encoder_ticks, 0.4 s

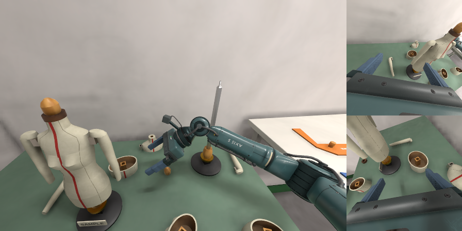R joints 62 30 -63 94 -80 58 -39, 477 33 849, -1 82 -57, 100 -1 -4, 110. L joints -5 49 65 126 -79 95 -9, 333 410 1023, 77 -45 -44, -47 -88 8, 110. Torso joints 260. Base. Head -6 29. Camera 120 -9 1215, 87 -9 -48, -10 -99 0
2749,2392,1330,3121,1137,2707,1606,110,1985,2605,2793,3486,1150,3129,1949,110,260,0,0,2048,1980,2378

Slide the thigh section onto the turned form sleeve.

2781,2200,1313,2853,1145,2723,1481,110,1986,2605,2793,3486,1151,3129,1949,110,260,0,0,2048,1980,2378
